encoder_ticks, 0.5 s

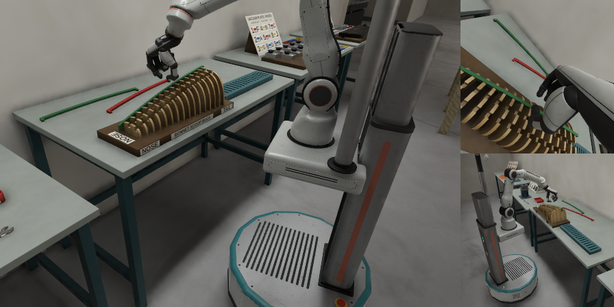R joints -6 11 106 -48 44 29, 662 -11 971, -8 -21 -98, 97 -25 -3, 13, tips 25 42 155, 25 91 157, 9 62 105, -14 57 94, -30 56 84. Torso joints 453. Base. Camera 2 1064 1381, 28 -81 -51, -93 -35 6
1975,2173,3248,1499,2554,2380,13,25,42,155,25,91,157,9,62,105,-14,57,94,-30,56,84,453,0,0,2048

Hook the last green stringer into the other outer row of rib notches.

1975,2175,3246,1499,2556,2378,13,25,42,155,25,91,157,9,62,105,-14,57,94,-30,56,84,453,13,2,2048
